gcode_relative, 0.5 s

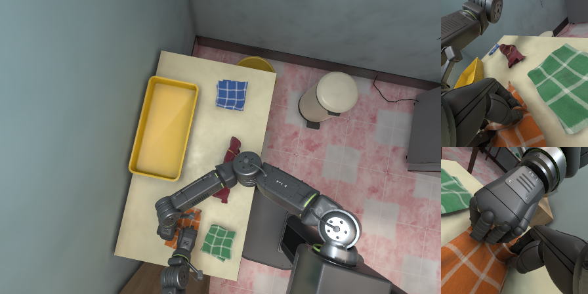R 531 -3 20, 0 0 -100, -1 100 0, 0, tips 13 30 104, 18 41 105, 7 41 105, -11 38 102, -23 40 92. L 452 -3 21, 0 0 -100, 0 100 0, 0, tips 11 -31 105, 18 -41 105, 4 -41 106, -10 -38 103, -23 -40 92. Base. Camera 418 -282 995, 2 -7 -100, -96 -27 0

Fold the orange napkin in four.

T1 G91 G1 X-0.6 Y1.4 Z7.0
T2 G91 G1 X0.0 Y1.2 Z7.0 A0.2 B0.1 C0.0 S0.0
